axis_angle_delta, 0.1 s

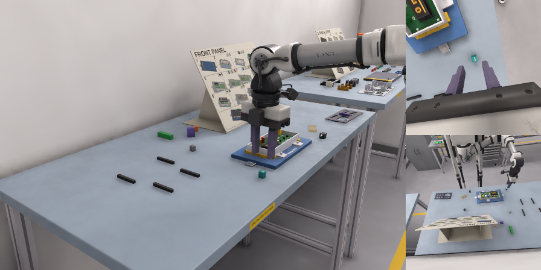R 523 377 73, 0 -1 -100, -99 13 0, 36. Base. Camera 132 1144 416, 57 -75 -34, -80 -60 0

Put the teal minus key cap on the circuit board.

position: -0.1 0.1 -0.7; rotation: 0.00 0.00 1.00 0.5
base: 0.0 0.0 0.0
